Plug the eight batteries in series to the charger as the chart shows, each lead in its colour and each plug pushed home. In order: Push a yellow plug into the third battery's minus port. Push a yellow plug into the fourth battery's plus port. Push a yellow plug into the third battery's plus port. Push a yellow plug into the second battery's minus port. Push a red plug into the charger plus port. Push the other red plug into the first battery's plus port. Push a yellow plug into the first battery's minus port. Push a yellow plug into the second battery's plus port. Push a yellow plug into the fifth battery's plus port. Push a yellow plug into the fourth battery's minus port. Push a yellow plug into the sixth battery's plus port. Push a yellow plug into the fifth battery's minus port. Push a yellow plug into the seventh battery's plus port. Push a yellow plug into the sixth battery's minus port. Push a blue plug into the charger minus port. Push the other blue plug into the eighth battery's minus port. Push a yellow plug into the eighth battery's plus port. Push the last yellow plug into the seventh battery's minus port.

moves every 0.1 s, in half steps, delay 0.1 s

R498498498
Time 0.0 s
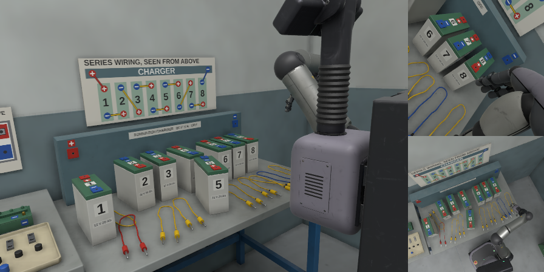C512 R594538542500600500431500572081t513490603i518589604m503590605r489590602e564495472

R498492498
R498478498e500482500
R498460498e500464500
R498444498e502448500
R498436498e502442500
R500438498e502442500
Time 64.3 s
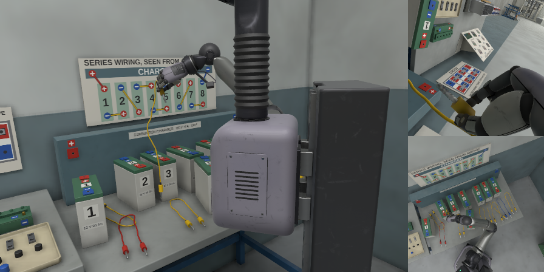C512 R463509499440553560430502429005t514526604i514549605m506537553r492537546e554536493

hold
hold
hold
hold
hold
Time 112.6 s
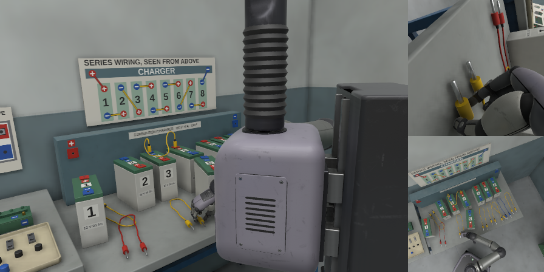C512 R492617473484591538408500461010t513522604i513552606m505536562r492534556e582542449

Rt500504500i501493500
Rt500501500i500497499
Rt500505499i501494498m500500499r500500499
R498498498t501509497i502489495m500500497r500500497
R495490493t501513496i502490495
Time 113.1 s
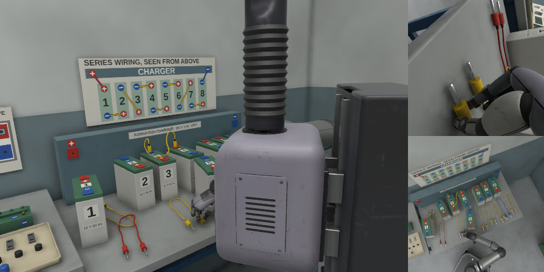C512 R492617473484591538408500461007t513523605i514547606m505536562r492534555e582542449

R489480487498504500500m501500497
R482474480492514500500t501516496i501487495m501500497r500500498
R475474474484526500500r500500498
R472482471477538501500
R470488471471546500500t502513497i503485495m500500497r500500498
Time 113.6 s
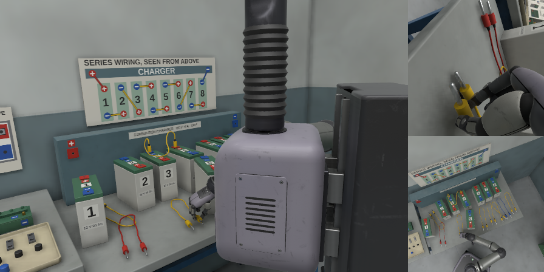C512 R490614470487593534405498469005t512525604i513548606m506536557r492534552e583543448

R470494471467550501500
R470496471467552501500r500500498
R470498471465552500500t502514496m500501498r500500498
R471498473465552500500
R473502475461548501500
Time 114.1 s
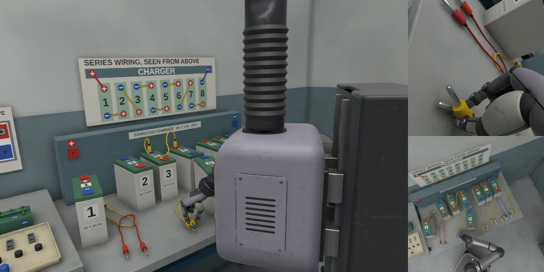C512 R484613464495599515400495504005t512524605i515547606m506537554r492534549e581552448

R476508478458544505500r500501499e485536501
R480514481453540508500e488530497
R483520484449536509500e493526496
R485520486446528512500e494516499
R487524485444522514500t504514496m500500499r500501499e496512499
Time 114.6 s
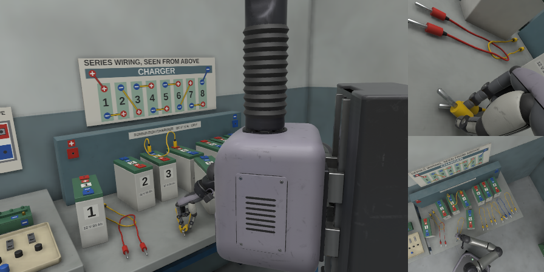C512 R480614459491599486406497534005t512524605i515545606m506538553r492535548e578559448

R490526490443512518500t501513496i500490496e496508501
R493520496444506520500t501505499i500497499m500500501r500501500e497512497
R496520499450504521500r500500501
R498518500459502519500m500500503r500500502
R496516499473500512500
